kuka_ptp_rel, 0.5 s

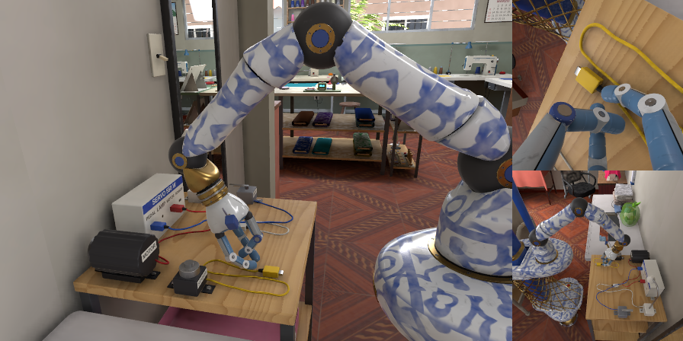R joints -4 49 -6 87 4 75 -3, 461 -3 36, -51 -1 -86, 86 0 -51, 17, tips 0 21 120, 12 6 146, -12 7 146. Torso joints 526. Base. Camera 298 601 448, 24 -91 -33, -97 -24 -3

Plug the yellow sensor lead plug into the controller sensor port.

PTP_REL {A1 0.07, A2 1.15, A3 0.10, A4 1.26, A5 0.13, A6 -1.71, A7 0.03}
GRIP(16.7)
